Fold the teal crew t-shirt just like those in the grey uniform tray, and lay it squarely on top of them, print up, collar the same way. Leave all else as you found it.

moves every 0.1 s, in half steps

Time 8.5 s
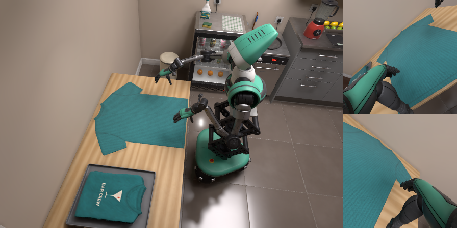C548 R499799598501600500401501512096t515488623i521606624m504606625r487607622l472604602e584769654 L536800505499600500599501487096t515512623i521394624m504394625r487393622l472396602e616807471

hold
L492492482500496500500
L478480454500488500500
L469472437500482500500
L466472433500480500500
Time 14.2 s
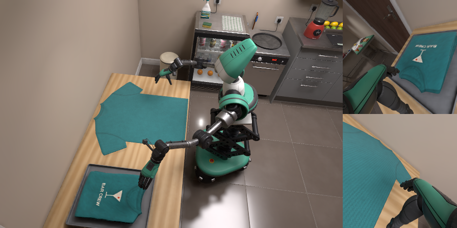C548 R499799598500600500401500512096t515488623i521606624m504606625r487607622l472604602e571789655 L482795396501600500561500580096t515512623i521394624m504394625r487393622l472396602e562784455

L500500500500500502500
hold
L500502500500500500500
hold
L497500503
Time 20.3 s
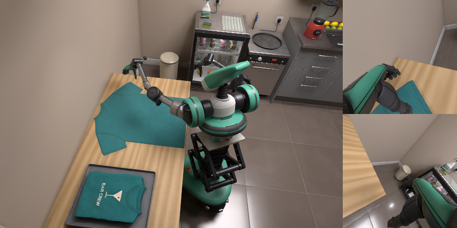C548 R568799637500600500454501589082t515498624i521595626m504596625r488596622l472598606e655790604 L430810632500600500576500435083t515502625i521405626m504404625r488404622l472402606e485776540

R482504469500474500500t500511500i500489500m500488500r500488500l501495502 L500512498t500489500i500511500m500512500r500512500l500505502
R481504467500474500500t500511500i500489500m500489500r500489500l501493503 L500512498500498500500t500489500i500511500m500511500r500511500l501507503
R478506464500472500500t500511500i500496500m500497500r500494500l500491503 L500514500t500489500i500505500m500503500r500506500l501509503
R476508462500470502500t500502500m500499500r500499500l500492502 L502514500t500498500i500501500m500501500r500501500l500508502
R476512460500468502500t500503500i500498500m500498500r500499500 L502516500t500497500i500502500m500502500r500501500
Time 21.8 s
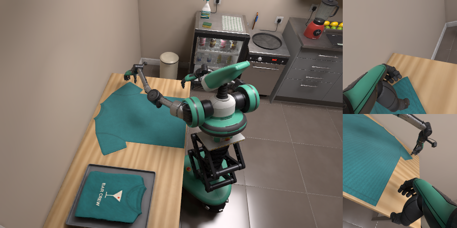C548 R548816604500600500401500514057t515511624i521583626m504583625r488584622l472586609e650800600 L430824632500600500578500437057t515489624i521418626m504417625r488417622l472414609e486782539

R476534462500468500500 L500516498
R479534464500470500500 L500516500
R481534465500472500500 L500514500
R482532469500476502500 L500510500
R484530472500478502500e489506495 L500510500
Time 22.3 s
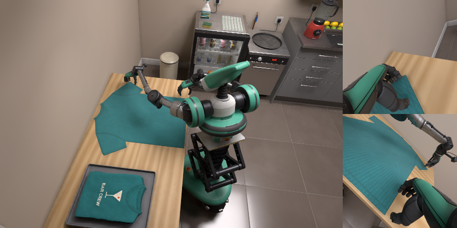C548 R543825595500600500401500488057t515511624i521583626m504583625r488584622l472586609e646804599 L430828632500600500578500437057t515489624i521418626m504417625r488417622l472414609e486783539

R485526474500480500500 L502510500
R488524479500484500500 L502508499500498500500
R493514488500490500500
L500500500
hold
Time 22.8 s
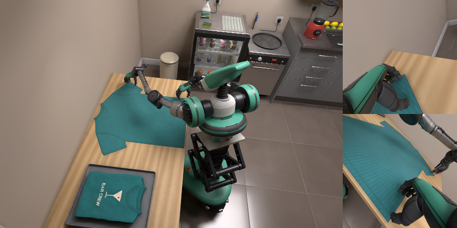C548 R540829591500600500402500478057t515511624i521583626m504583625r488584622l472586609e644805598 L430829632500600500579500438057t515489624i521418626m504417625r488417622l472414609e487784540

hold
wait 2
R500508500 L500504500
R500514500 L500510498
R502516500 L500514498
R502516500 L500512500
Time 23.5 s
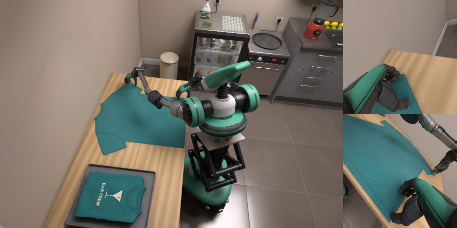C548 R540832591500600500402500478057t515511624i521583626m504583625r488584622l472586609e644806597 L430831631500600500579500438057t515489624i521418626m504417625r488417622l472414609e487785539

R500516500 L500512500
R500514500 L500510500
R500508498 L500506500
hold
L500500498
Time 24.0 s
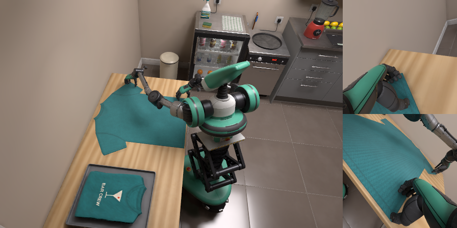C548 R541834591500600500402500478057t515511624i521583626m504583625r488584622l472586609e645808597 L430833632500600500579500438057t515489624i521418626m504417625r488417622l472414609e487785540

R500500500
hold
hold
R500502500 L500502500
R500506500 L500506500
hold
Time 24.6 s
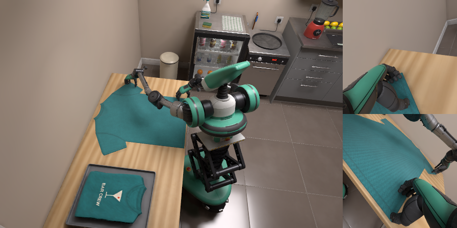C548 R540835591500600500402500478057t515510624i521583625m504583625r488584622l472586609e645808596 L430834632500600500579500438057t515489624i521418626m504417625r488417622l472414609e488786540

hold
R498504500t500503500i500497500m500497500r500497500l500498500 L500502498t500497500i500503500m500503500r500503500l500502500
R496504499t500505500i500495500m500495500r500495500l500496500 L503502497t500495500i500505500m500505500r500505500l500504500
R496504499i500495500r500495500l500496500 L503502497t500495500r500505500l500504500
R496504499t500505500i500495500m500495500r500495500l500496500 L505502497t500496500i500505500m500505500r500505500l500504500
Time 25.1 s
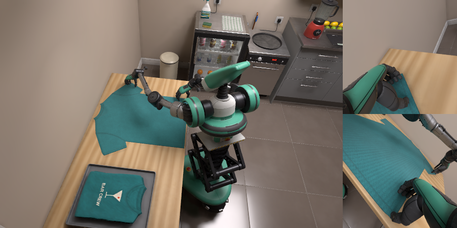C548 R540835591500600500402500478051t515513624i521579626m504579625r488579622l473582609e644808596 L431834631500600500579500438049t515485624i521421626m504421625r488421622l472418609e487787539

R496504499t500505500i500495500m500495500r500495500l500496500 L505502497t500496500i500505500m500505500r500505500l500504500
R496504499i500495500m500495500r500495500l500496500 L505502497t500496500i500505500m500505500r500505500l500504500
R496504499t500504500i500495500m500495500r500495500l500496500 L505502497t500496500i500506500m500505500r500505500l500504500
R496504499t500504500i500494500m500495500r500495500l500496500 L505502497t500496500i500506500m500505500r500505500l500504500
R496506499t500505500i500494500m500495500r500495500l500496500 L505502497t500496500i500506500m500505500r500505500l500504500
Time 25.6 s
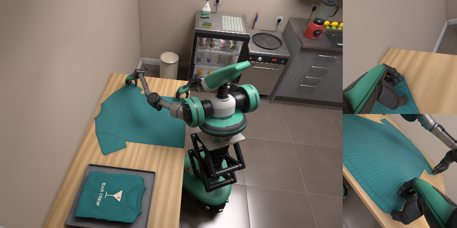C548 R538835591500600500402500478040t515517624i521573626m504572625r488572622l472576609e643808596 L432834630500600500579500438037t515480625i521428626m504428625r488429622l472424609e486788537

R496506499t500505500i500494500m500495500r500495500l500496500 L505502497t500495500i500506500m500505500r500505500l500505500
Rt500505500i500494500m500495500r500495500l500496500 L505502497t500495500i500506500m500505500r500505500l500505500
R498506500t500505500i500494500m500495500r500495500l500495500 L505502497t500495500i500506500m500505500r500505500l500505500
R496506499t500505500i500493500m500495500r500495500l500495500 L503502497t500495500i500506500m500505500r500505500l501506500
R496506499t500506500i500493500m500495500r500495500l500495500 L503502497t500495500i500506500m500505500r500505500l501506500
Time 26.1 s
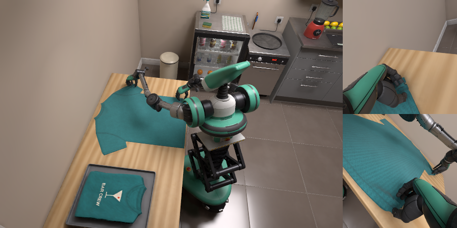C548 R537835590500600500402500478027t515523625i521565626m504565625r488564622l472569609e642808596 L433834629500600500579500438022t515474625i521437626m504436625r488436622l472432609e485788535

R496506499t500506500i500493500m500495500r500495500l500494500 L505502497t500494500i500506500m500505500r500505500l500506500
R496506499t500506500i500492499m500495500r500495500l500494500 L505502497t500494500i500507500m500505500r500505500l500505500
Rt500506500i500492499m500494500r500495500l500494500 L505502497t500494500i500507500m500505500r500505500l500505500
R498506501t500506500i500492499m500494500r500494500l500494500 L505504497t500494500i500507500m500505500r500505500l500506500
R496506501t500507500i500493500m500494500r500494500l500494500 L505504497t500494500i500508499m500506500r500505500l500506500
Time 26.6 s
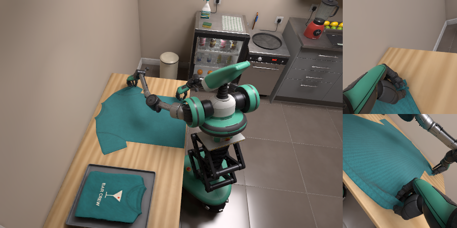C548 R536835590500600500402500478011t515530625i521556626m504557626r488556622l472560609e640808596 L434834629500600500579500438007t515466625i521446626m504443626r488444622l472441609e484789533

Rt500507499i500493499m500494499r500494500l501494500 L503504497t500493500i500508498m500506500r500506500l500506500
R498506500t500507499i500493498m500494499r500494500l501494500 Lt500492499i500506498m500506499r500506500l500506500
Rt500508499i500494498m500494499r500495500l500494500 Lt500496499i500503499m500506499r500506500l500506500
Rt500503500m500495500l500495500 Lt500493498i499504499m500502499
Rt500505499i499498499m500499499 Lt502479493i498510496m500505497
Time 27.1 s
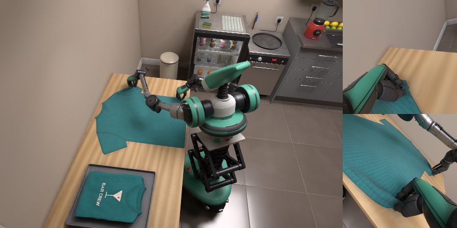C548 R536834590500600500402500478003t515534626i522552626m504552626r488547622l472550610e640807596 L435834628500600500579500438001t515465626i521449626m504449626r487452622l472450610e483789533

Rt502519494i498490496m501495497 Lt504466485i498517492m501508495
Rt504532487i498482493m501491495 Lt505458478i498523489m501511494
Rt505540480i498477489m501488494 L500504500t506459479
Rt505539480
hold
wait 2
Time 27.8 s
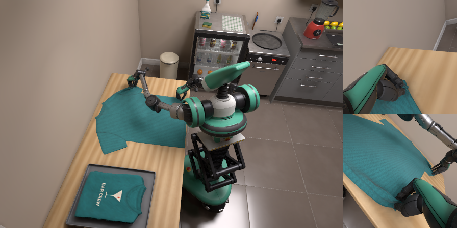C548 R536835590500600500402500478001t515536625i521552626m504552626r488547622l472549610e640808596 L435834628500600500579500438000t514463625i521448626m504448626r487453622l472451610e483790533

hold
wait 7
R500492498 L499476494
R499478496 L499450487
R498470491 L496438481502498500500
R501470488502500500500 L498440475502498499500e480480473
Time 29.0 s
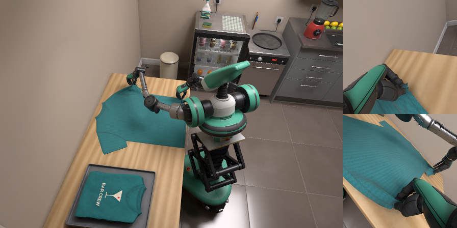C548 R535830589500600500402500478001t515536625i521551626m504552626r488547622l472549610e639806597 L434824625500600501579500439000t514462625i521448626m504448626r488453622l472451610e481788530

R501474486 L498446473502498499500e480480471
R499476487502502500500 L498450471502496499500
R497478487502502500500 L497452470503494497500
R499480485502502500500 L497454469503494497500
R499480485504500501500 L497456467503494497500
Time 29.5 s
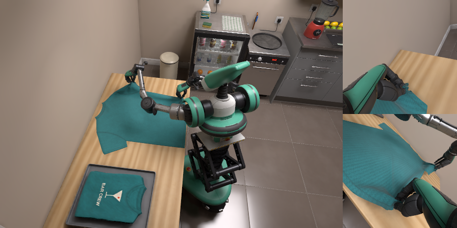C548 R535824585500600502402500479001t515536625i521551626m504552626r488547622l472549610e637804598 L434811617502600504582500442000t514462625i521448626m504448626r488453622l472451610e476784522

R500480484504500501500 L496458464503494497500
R500480484504502501500 L496458464505494497500
R498480483504502501500 L496462464505492497500
R498482481504502501500 L496464462505492495500
R498484481504502501500 L497464460505492495500
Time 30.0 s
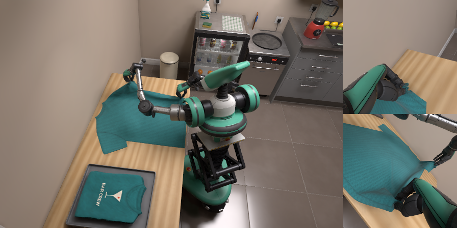C548 R535819581499600506402500481001t515536625i521551626m504552626r488547622l472549610e635803599 L432800607505599509586500448000t514462625i521448626m504448626r488453622l472451610e473781513

R498484481504502501500 L495466458505490497500
R501486480504502501500 L496468456505490497500
R499486479506502501500 L496470454505490495500
R499486479506502501500 L496474454507490496500
R499486479506502499500 L494474454507490496500
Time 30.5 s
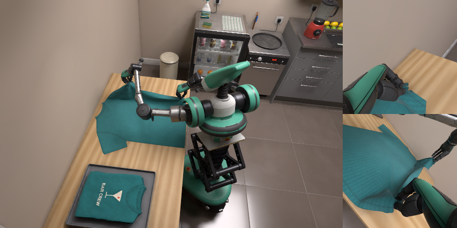C548 R534815576498599511402500483001t515536625i521551626m504552626r488547622l472549610e633801599 L431792595507599516590501457000t514462625i521448626m504448626r488453622l472451610e470779502

R499488477504502499500 L495476452507490496500
R497490477504502501500 L495478450507490496500
R497490477506502501500 L496480448507490497500
R500490475506502501500 L496482448507488497500
R499492477506502501500 L495484450507490496500
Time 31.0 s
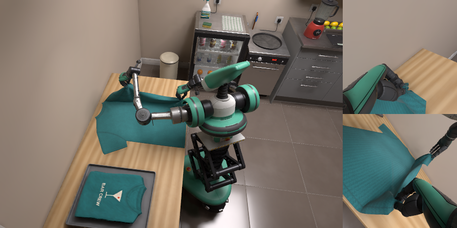C548 R533813570497599516401500485001t515536625i521551626m504552626r488547622l472549610e629800599 L430787582508597523594500466000t514462625i521448626m504448626r488453622l472451610e470774487

R499494485 L497490469503494497500
L498496489
hold
hold
hold
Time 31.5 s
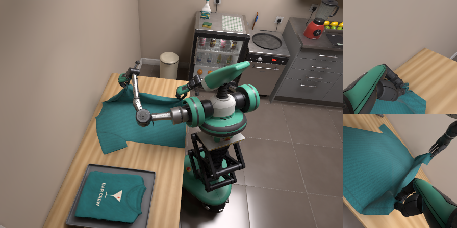C548 R533812569497599517401500485001t515536625i521551626m504552626r488547622l472549610e628799599 L429786580509597524595500468000t514462625i521448626m504448626r488453622l472451610e470772483

R500500498
hold
hold
hold
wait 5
R500500490502502500500 L499504477504494499500
